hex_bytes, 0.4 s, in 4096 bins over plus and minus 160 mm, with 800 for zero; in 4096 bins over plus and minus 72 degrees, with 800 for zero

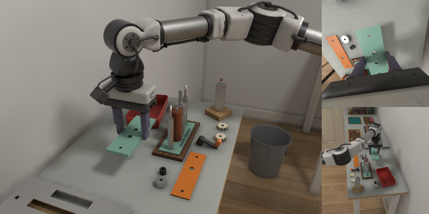R -75 368 536, 1 100 0, -93 0 37, 56. Base. Camera 451, -1 49 87, 100 2 0

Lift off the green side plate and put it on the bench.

82E823AF58047FE7F3605800800800
